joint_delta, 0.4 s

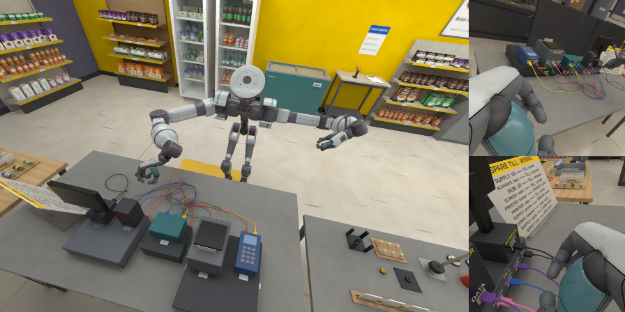R joints 119 53 -77 97 39 -102 138, 886 -423 173, 54 -1 -84, -5 -100 -2, 10, tips 24 37 133, 26 80 135, 9 54 93. L joints 150 108 -87 107 140 -84 11, 442 520 346, -21 -74 -64, -97 26 1, 10, tips 24 -37 133, 26 -80 135, 9 -54 93. Torso joints 294. Base. Camera 1440 126 1013, -74 -9 -67, -20 98 9

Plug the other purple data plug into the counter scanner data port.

R503664529657577645385500t500500500i500500500m500500500 L501499504499500497503501t499500500i500500500m500500500 T496 B500500500
